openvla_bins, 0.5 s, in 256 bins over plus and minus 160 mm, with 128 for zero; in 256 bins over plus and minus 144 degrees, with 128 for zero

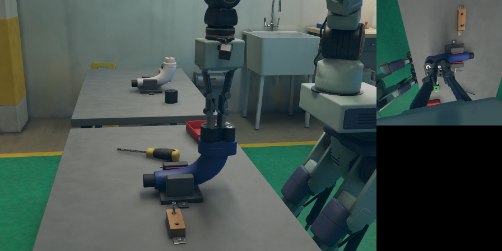R 64 -15 989, -2 95 31, -94 8 -33, 14. Base. Camera 476, 2 -95 -30

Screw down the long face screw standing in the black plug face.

128 129 128 129 75 111 26 128 128 128
